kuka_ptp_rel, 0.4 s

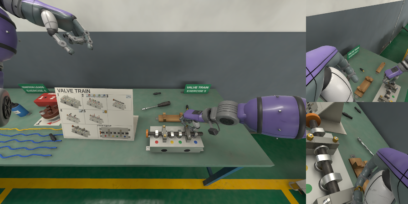R joints 106 63 -122 115 60 -25 25, 431 -180 109, 3 3 -100, 72 69 4, 0, tips 17 36 105, 19 55 108, 6 45 63, -11 43 56. L joints 90 41 -20 73 102 -111 13, 462 224 488, -41 -49 -77, -77 64 0, 25, tips 15 -19 125, 15 -75 125, 6 -43 74, -10 -40 66. Torso joints 513. Base. Head 0 42. Camera 117 0 575, 74 0 -67, 0 -100 0

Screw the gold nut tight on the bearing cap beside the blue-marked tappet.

R: PTP_REL {A1 -13.03, A2 -1.67, A3 13.42, A4 8.25, A5 -26.72, A6 -27.57, A7 44.78}
R: GRIP(0.3)
L: PTP_REL {A1 0.03, A2 -0.03, A3 -0.03, A4 -0.17, A5 -0.05, A6 -0.02, A7 -0.12}
L: GRIP(24.9)
